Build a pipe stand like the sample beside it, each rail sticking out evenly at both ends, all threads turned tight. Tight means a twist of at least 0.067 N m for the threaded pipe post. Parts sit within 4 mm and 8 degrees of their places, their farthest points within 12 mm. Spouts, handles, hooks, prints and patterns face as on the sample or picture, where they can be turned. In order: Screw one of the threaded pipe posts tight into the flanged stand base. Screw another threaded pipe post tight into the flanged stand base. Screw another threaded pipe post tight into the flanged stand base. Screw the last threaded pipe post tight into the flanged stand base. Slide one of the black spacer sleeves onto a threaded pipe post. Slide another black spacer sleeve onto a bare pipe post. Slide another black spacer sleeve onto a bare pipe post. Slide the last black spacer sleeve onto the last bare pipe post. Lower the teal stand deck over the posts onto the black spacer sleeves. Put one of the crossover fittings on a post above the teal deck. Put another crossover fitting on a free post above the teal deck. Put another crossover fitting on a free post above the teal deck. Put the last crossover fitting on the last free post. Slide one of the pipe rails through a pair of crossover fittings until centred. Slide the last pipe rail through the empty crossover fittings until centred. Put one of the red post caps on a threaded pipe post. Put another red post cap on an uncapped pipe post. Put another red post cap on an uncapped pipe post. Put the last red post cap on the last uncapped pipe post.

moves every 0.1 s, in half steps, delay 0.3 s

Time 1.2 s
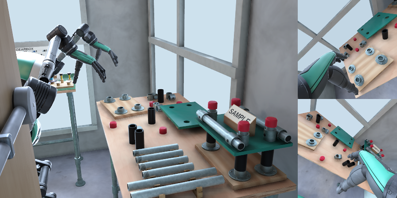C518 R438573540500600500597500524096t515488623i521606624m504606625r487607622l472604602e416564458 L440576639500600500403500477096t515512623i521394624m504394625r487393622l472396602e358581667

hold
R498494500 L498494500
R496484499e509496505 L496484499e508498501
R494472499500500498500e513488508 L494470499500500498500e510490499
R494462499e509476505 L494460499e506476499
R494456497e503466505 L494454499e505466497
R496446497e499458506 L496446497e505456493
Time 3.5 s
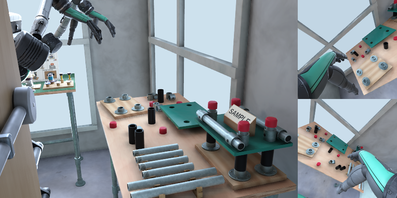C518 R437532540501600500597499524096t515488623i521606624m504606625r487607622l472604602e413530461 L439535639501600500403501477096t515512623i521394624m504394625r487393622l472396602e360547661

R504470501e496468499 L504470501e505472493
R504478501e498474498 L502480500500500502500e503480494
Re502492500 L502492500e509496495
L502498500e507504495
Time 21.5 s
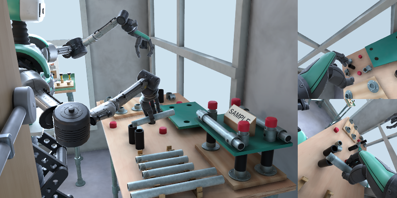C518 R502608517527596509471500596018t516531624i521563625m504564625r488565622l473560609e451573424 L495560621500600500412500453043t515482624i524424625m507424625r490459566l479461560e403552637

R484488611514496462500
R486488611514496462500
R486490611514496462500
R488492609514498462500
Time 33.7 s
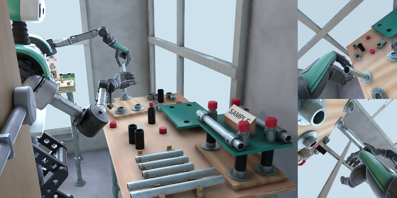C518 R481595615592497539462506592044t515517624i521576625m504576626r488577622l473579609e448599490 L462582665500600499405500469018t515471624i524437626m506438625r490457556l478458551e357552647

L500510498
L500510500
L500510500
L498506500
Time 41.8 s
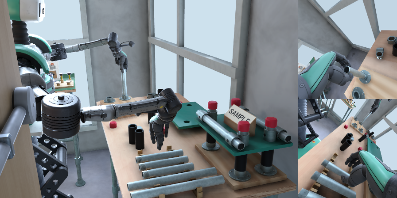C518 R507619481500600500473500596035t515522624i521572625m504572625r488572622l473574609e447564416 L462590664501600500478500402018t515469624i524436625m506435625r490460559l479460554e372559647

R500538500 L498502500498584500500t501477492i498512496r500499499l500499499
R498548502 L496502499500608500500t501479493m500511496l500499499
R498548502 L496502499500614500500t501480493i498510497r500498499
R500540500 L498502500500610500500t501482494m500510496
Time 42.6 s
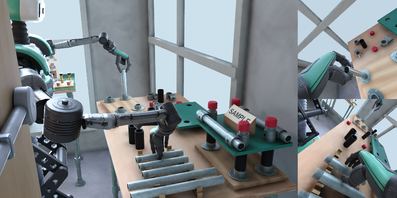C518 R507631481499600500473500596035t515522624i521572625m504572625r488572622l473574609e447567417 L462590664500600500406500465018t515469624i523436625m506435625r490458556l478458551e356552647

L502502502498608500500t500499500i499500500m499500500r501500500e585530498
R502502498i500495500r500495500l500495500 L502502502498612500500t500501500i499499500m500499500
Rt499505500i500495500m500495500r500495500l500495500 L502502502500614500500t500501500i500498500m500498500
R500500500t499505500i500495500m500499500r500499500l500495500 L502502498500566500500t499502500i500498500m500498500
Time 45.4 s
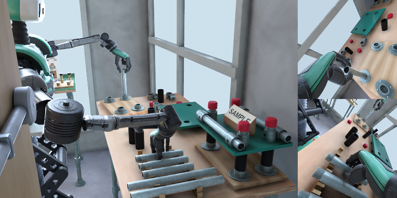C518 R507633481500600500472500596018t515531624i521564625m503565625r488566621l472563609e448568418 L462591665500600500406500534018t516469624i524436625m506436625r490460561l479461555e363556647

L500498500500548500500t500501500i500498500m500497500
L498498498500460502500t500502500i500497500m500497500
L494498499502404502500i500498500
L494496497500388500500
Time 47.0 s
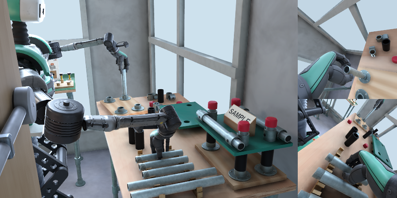C518 R507633481500600500472500596018t515531624i521564625m503565625r488566621l472563609e448568417 L462590664502600499463500407024t515472625i524433625m506433626r490460566l479461559e365556647

Lt501483494l501500497
R498488498 L498500500500516500500t501484495i499507498m499509497
R498462498 L498500500500558500500t501484495i499508498m500510497r500500497l501499497
R495438507502500498500 L498502500500596502500t501483494m500510496
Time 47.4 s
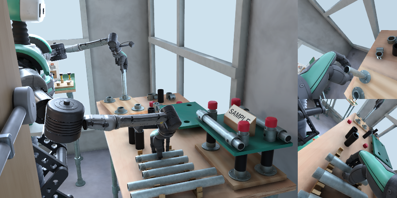C518 R508633481500600500473500596018t515531624i521564625m503565625r488566621l472563609e448568417 L462590664501600500478500402019t516469624i524435625m506434625r490460564l478461558e372559647

R486428526507496495500 L496502499498612500500t501480493i498509498m500511496r500500497l500500498
R477432547512492490500t501524491m501492497r500496499l500499500 L498502502498612500500t501478492i498509497m500512495r500500497l500500498
R468448566516488484500 L500502502498608498500t501477492i498511497m500513495l500500498
R464462578519484483500 L500500502498604498500t501478492r500499497l500499498
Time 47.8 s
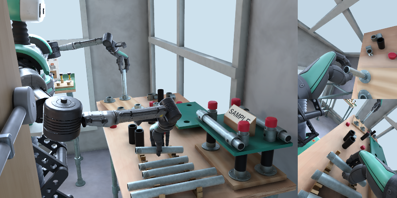C518 R507625482500600501472499596018t516531624i520564625m503564625r488565621l473562609e447566416 L462591664500600500436500424018t516469624i524436625m506435625r490460561l479460555e363556647

R462470583521484483500 L500500502498604498500i499510497m500512495l500499498
R461470585521484483500e500500500 L502502502500604500500t501484495i499507498m500509497
R457472587523482481500e503502505 L502502502500606500500t500494498i499502499m500503499r500500501l500501500
R456472591523482479500e507508509 L502502502500610500500t499500500i500499500m500499500r500501501l500501501
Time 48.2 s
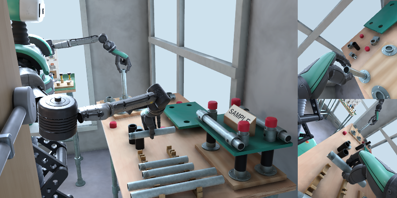C518 R500615497511599513462491592017t516531624i520564625m504564625r488564621l473561609e445564414 L462591664500600500400500491018t515469624i524436625m506435625r491459558l479460553e356552647

R456478593525482479500e510516514 L502502500498614500500t500501500i500498500
R458480593525482479500e515520520 L502502500500604500500t500501500i500498500m500498500
R458482593523482479500e518524527 L502502498500532500500t500502500i500498500m500497500
R456482593523482479500t499524491l500499500e520526531 L500498498502446502500t499505500i500496500m500495500r500500501l501500501
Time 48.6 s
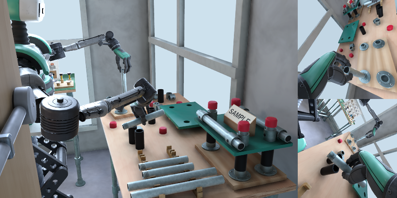C518 R492609516522593531450483585017t516531624i520564625m504564625r488564621l473561609e446565415 L462591665501600500423501564021t516470624i524435625m506434625r491460558l478460552e369558647

R452482592525480479500e521528535 L494498499502398502500t499504499m500497500r500500503l501500503
R452482592525480479500e522530542 L492496497500388500500t500504499r500501504l500501503
R457482589523482479500 L496496497500390498500t500502500
R461484585523484479500 L501498496500394498500l500500502
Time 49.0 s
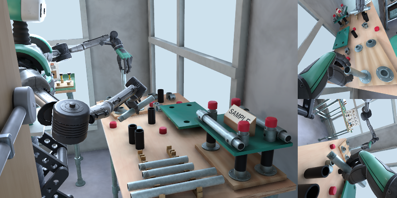C518 R484606537529582550436478574017t516531624i520564625m504564625r488564621l473560609e450570421 L463591665500600500425500566029t515475624i524432625m506430625r491460559l479460553e377559646

R464486584523484481500 L503500496500396500500t500499501r500500502l501500502
R463486586523482481500 L503500496500398500500t500499500
R461486587523482481500e517532563 L500500498500396498500l500500502
R458486591523482479500e516530569 L500498500500390498500r499500502l500500502
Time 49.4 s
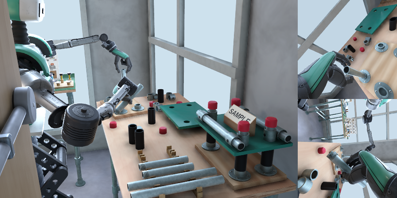C518 R475602557533567567424477561017t516531624i520564625m504564625r488564621l473560609e454577430 L462591664500600500400500493033t515478624i524430625m506429625r491461562l478461556e357553647

R458484593523482479500t498524491i500485495 L502498500500386500500t500495500i500504500m500505500r499499502l500500502e564526503
R460484593523482479500 L502498500502386502500t500496500
R460484593523482479500 L502496498502436500500t500496500m500505500r500499501
R460484593524482477500 L500500498500522500500t500496500i500504500m500504500
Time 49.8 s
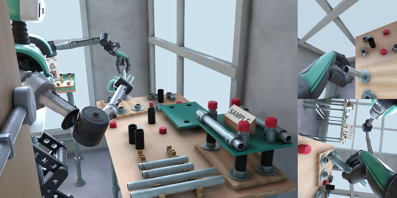C518 R465598579531547582412480544017t516531624i521564625m504564625r488564621l473560609e459586448 L462591664501600499441499419030t515476624i524431625m506430625r490461565l479461559e362555647

R456484595526482477500e486530593 L496500499500588502500t500498499i499500500m500502499
R456482595525482479500 L492498499500610502500t501490497i499504499m500506497r500500498l500500498
R458486593523482479500 L496498499500612500500t502480493i498508497m500510495r500500497
R465486590521482479500 L500500500498608498500t502476491i498513496m500514494l501500497
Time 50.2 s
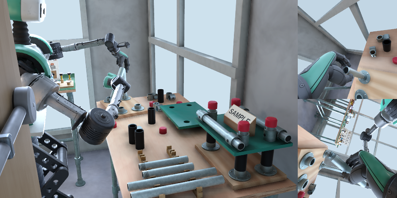C518 R458595597526530592406487531017t516531624i521564625m504564625r488564621l473560609e458592462 L463591664501600499449500414022t515472624i524435625m506434626r490460566l479461560e366557647

R468488582521484483500 L500498502498604498500r500500497l501499497
R472488567516486486500e475498573 L500498502498602498500r500500497
R477490549514490488500e488488553 L500498502500604498500t501483495i499508498m499509497r500500498l500500499
R488494527t497524491e498488528 L502498500500608500500t500495499i500502499m500503499r500500501l500501501
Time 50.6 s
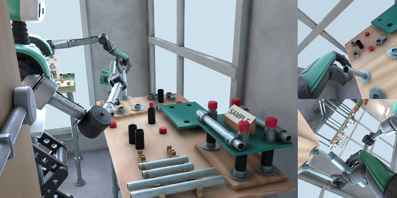C518 R449591617516511598401498517017t516531624i521564625m504564625r488564621l473560609e452597483 L462591664500600500403500476018t516469623i523436625m506435625r490460563l479461557e355552647

L502498500498612500500t500501500i500499500m500499500r500500502
L504498501498614500500t499501500i500499500m500498500
L502498498498594500500t499502500i499498500m500498500l500500501
L501498496500514502500t499502500i499498500m500498500e517496496
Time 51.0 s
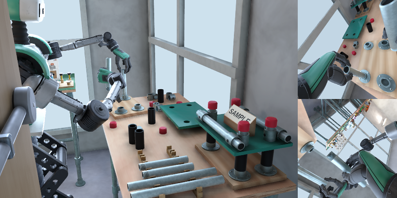C518 R445589626511502599401503511017t516531624i521564625m504564625r488564621l473560609e449596495 L462591665500600500414500550020t517470624i524435625m506434625r490460562l479461556e365557647

L499498496502434502500
L494498497500394502500t499500499
R494496499 L495496495498388500500
L499498496500390498500m500499500
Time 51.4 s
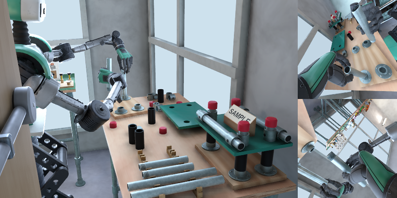C518 R445590626511502599401503511017t516531624i521564625m504564625r488564621l473560609e449596495 L463591665500600500436500577026t516473624i523433625m506432625r490460563l479461557e382559645

L501500494500394498500t500501501r500500501l500500501
L503498496500398498500
Rm501491496r500497500 L501498496500398500500t500502501i501499500m500499500r500500502l500500501
L500498498500394500500t500502500i501498500l501500501
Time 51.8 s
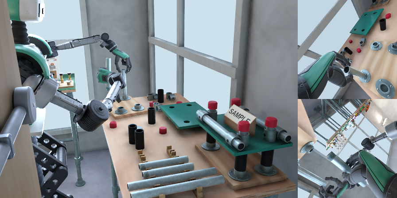C518 R445589626511502599401503511017t516531624i521564625m504564625r488564621l473560609e449596495 L462591665500600500400500499027t516473623i523432625m506431625r490460563l478461557e357553647

L500498498500390500500t499500500i501500500m500501500r500500502l501500502
L502498498500386500500t500496500i500504500m500505500e570530502
Rt497523491r500496499 L502498498500386500500t500496500i500504500l500500501
L502498498502418500500t500496500i500504500m500505500
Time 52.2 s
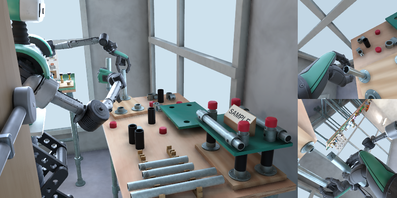C518 R445589626511502599401503511017t515531624i521564625m505564625r487565622l473560609e449596495 L462591664500600499422500438030t515475624i524431625m506430625r490460565l479461559e357553647

L500500498502462502500t500501500i500499500m500501500
Lt500492498i499503499m500505498r500499499l500500499
Lt502482494i499508498m500509496r500500497l501500497
Lt503474490i498512496m499513494
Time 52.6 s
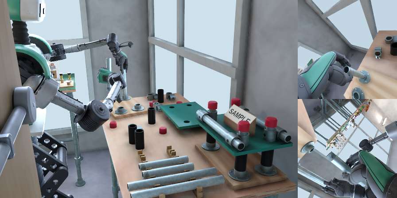C518 R445590626511502599401503511017t515531624i521564625m505564625r487565622l473560609e449596495 L463591664501600500478500402023t515472624i524435625m506433626r490460566l479461560e372559647

Lt501481494i499509498m499511496r500500497
L498498500500514500500t501484495i499508498r500500497l501500497
L498498500500554500500m500510497
L496500499498594500500t501483495r500500497
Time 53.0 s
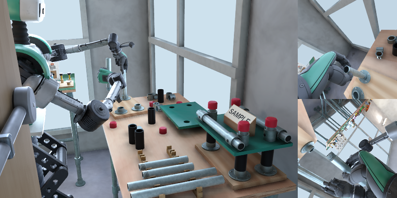C518 R445589626511502599401503511017t515531624i521564625m505564625r487565622l473560609e449596495 L463591664501600500478500402018t516469623i523436625m506434625r490460563l479461557e372560647

L496500499498610500500t501480493i499509497m500511496r500500497l500500498
L498500500500612500500t501477492i498510497m500513495l500500498
L498500500500608500500t501476491i498512496m500514494r499499497
L500500502498606498500l500499498
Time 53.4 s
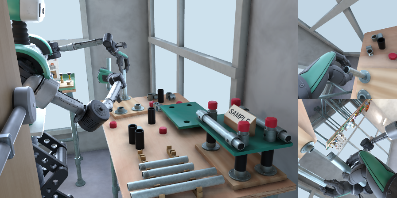C518 R445589626511502599401503511017t515531624i521564625m505564625r487565622l473560609e449596495 L462591664500600499437500422019t516469624i524436625m506434625r491460560l480461555e363557647

L500500502498604498500
L500500502498604498500t501479493i498509497m500511496r500499499
L502500502498606498500t500491497i499504499m500505498l500500501e566526502
L502500502498610498500t500501500i500499500m500499500r500500501l500501501
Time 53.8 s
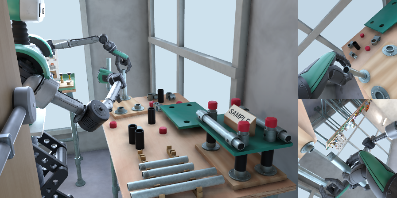C518 R445589626511502599401503511017t515531624i521564625m505564625r487565622l473560609e449596495 L462591664500600500401500489018t516469624i524437625m506435625r490460557l479460552e356553647

L502500502500614500500i500499500r500501501
Rr501495498 L504500501500610500500t499501500i500498500m500498500
L502500498500542500500t499502500i500498500m500498500
L501498496500454500500t499503500i500497500m500496500e444494512
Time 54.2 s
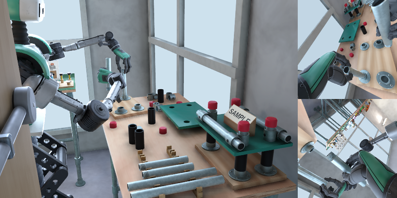C518 R445589626511502599401503511017t515531624i521564625m505564625r487565622l473560609e449596495 L462591665501600500421501562021t516470624i524435625m506433625r490459557l478461553e368558647

L494498497500402500500t500502500i500498500m500498500
Rr500497499 L492496497500388500500
L497496495500390500500t500502500r500500502l501500502
L503498494500394498500i500499500
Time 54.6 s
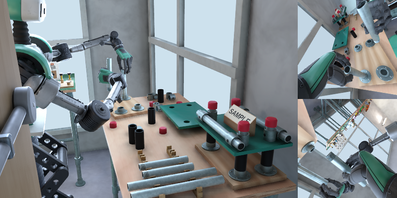C518 R445590626511502599401503511017t515531624i521563625m505564625r488564621l473560609e449596495 L463591665500600500426500568027t515473624i524432625m506430625r490460558l478461553e378559646

L505500495500396498500
L503498496498398498500t500501500m500499500r500500502l500500502
L500498498500396498500i500499500
L500498500500390500500t500501500r500500502
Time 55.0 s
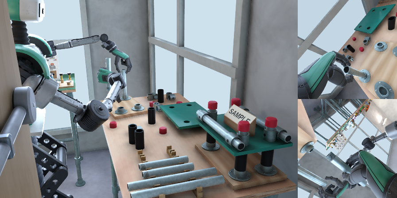C518 R445589626511502599401503511017t515531624i521563625m505564625r488565621l473560609e449596495 L462591665500600500400500495030t516475624i524431625m506430625r490460560l479461554e358554647

L502498498500386500500t500496500i500504500m500505500r500500505l500500504
L502498498502386500500i500504500m500505500e583532500
L502498498502428500500m500505500
L500498498500514500500t499497500i500504500m500504500
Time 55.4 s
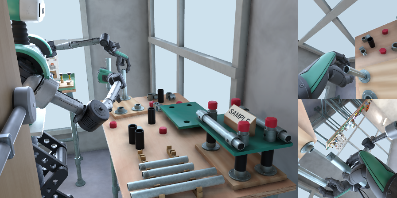C518 R445589626511502599401503511017t515531624i521563625m505564625r488565621l473560609e449596495 L462591664500600499432499427031t515476624i524430625m506429625r490460562l479461556e358554647

R498496500 L496498499500582502500m500501500
L494498499500610502500t500498500i499500500m500502499
L496498499500612500500t501487496i499504498m500507497r500499498l501499498
L500498500498608498500t502478492i498510496m499513494r500500497
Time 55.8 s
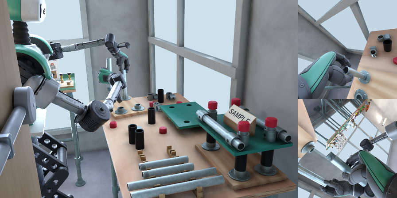C518 R445589626511502599401503511017t515531624i521563625m505564625r488565621l473560609e449596495 L463592664500600500442500418022t515472624i524436625m506434626r490460566l478461560e362556647

L500498500498604498500t502476491i498513496m499514494l501500497
L500496502498604498500t502476491i498513496m499515494r500500497l500500497
L502496502498604498500t501482494i499509497m500510496l500500498
L502498502498608498500t500494498i500503499m500503499r500499500l500500501
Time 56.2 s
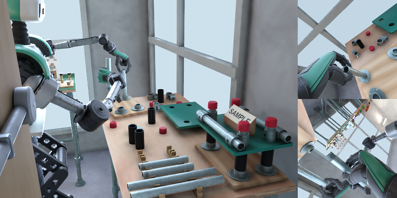C518 R445589626511502599401503511017t515531624i521563625m505564625r488565621l473560609e449596495 L462592664500600500403499474019t516469623i523436624m506435625r490460564l479460558e356553647

L502498500500610500500t499500500i500499500m500498500r500500502e604526497
L502498500500612500500t498501500i500499500
Rt498523492 L502498498500600500500t497502500i500499500m501497500
L501498496498524500500t498502500i500498500m501497500
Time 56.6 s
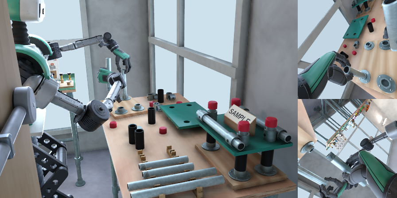C518 R445589626511502599401503511017t515531624i521563625m505564625r488565621l473560609e449596495 L462592665501600500413501549019t519470624i524435625m505436625r490459562l479461556e365557647

L499498496500440502500m500497500
L494498497500396502500t498500499i500499500
L494496497500388500500t499500499i500501499
L499496496500390500500
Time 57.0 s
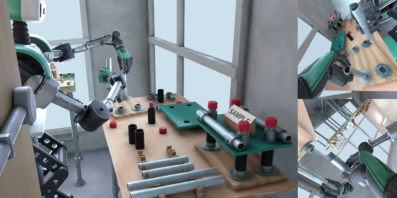C518 R445590626511502599401503511017t515531624i521563625m505564625r488565621l473560609e449596495 L463592665501600500430500572026t516473624i524432625m506432625r491460564l479461557e376560646

L501498494500394500500t500502500i500499500m500499500r500500501l500500501
L503500496500398498500i500499501
L500500498500398498500t500502501i500498501m501499500r500500501l500500501
L500500498500394500500t500502501r500500501l500500501
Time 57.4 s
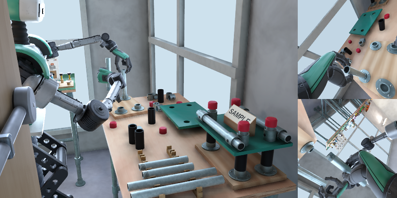C518 R445589626511502599401503511018t515531624i521563625m505564625r488565621l473560609e449596495 L462591665499600500400499501027t515473623i524433624m505431625r491460564l479461558e358554647

L500498498500390500500t500502501r499500502l500500501e540516504
L502498498500388500500t500496500i500504500m500504500
L504496499502386500500r500500501
L502498498502442500500
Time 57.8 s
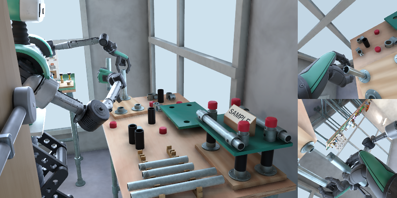C518 R445589626511502599401503511018t515531624i521563625m505564625r488565621l473560609e449596495 L462592664500600499421499439030t515476624i524431625m506430625r491460565l479461559e357553647

L500498498502530502500t500497500i500504500m500504500
L494500499500592502500t500497500m500499500
L492498499498612500500t500491498i499503499m500504499r500500499l500500499
L496498499498612500500t501481494i499507497m500508497r500500497l501500497
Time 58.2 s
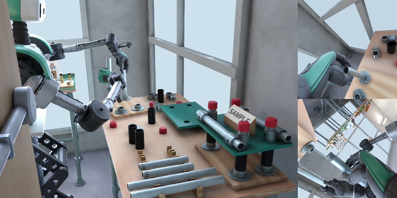C518 R445590626511502599401503511018t515531624i521563625m505564625r488565621l473560609e449596495 L463591664501600500463500407023t515472624i524435625m506433625r490460566l478461559e369558647

L500500500498608500500t502475491i498514495m499513495
L502498500498604498500t500478491i498515495r500500497
L502498498498604498500t496477491i498516495m500511495r500500497l501500498
L502498498500596498500t495485495i499510497m501507497r500500498l500500499
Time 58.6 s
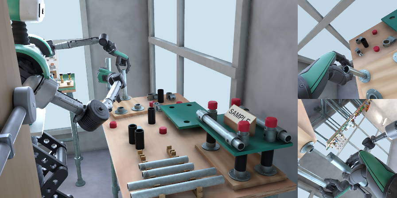C518 R445589626511502599401503511018t515531624i521563625m505564625r488565621l473560609e449596495 L462592665499600500405499469018t520468623i524435625m505436624r490460564l479461557e356553647

L500498498500496500500t497497500i500501500m501501500r500500501l500500501
L498498502t497501500i500496500m500498500
Lt498501500i500495501l500500501
Lt499502500i500495501m500499500
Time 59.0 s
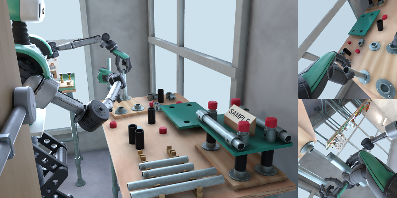C518 R445589626511502599401503511018t515531624i521563625m505564625r488565621l473560609e449596495 L462592664500600499403500523015t524468623i523438624m505438624r491460562l479461556e361556647

Rt499524491m499492496 Lt499503500m500498500
Lt499503500i500498500
Lt493502501i500502500m501500501r500500503l500500503
L498498498500510500500t493502501i500505500m501503501
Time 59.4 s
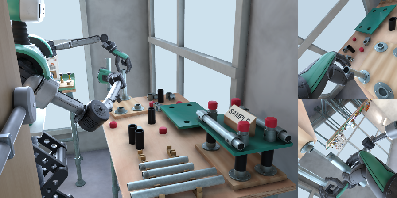C518 R445589626511502599401503511017t515531624i521563625m505564625r488565621l473560609e449596495 L462592665500600499400500504023t522471624i524432626m505434624r491460563l479461557e358554647

L500498498500524500500
L500500500500532500500t499496499i500502499m500501499
L500500500500532500500t501485496i499506498m500505497r499500498l500500498
L498498500500532500500t502475491i498510496m500509495r500500497
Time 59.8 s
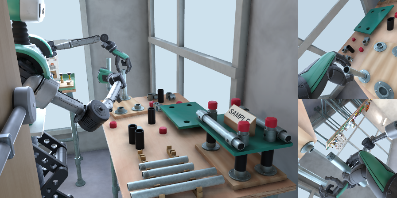C518 R445589626511502599401503511017t515531624i521563625m503564624r488564621l473560609e449596495 L462591665500600499400500509025t516474625i524434626m506434626r491460566l479461559e358554647

L498498498500532500500t502473490i498513496m500511495l501500497
L500498498500522500500i498514496m500511496r500500497l501499497
Lr500500497
L499496496500502500500l500500498
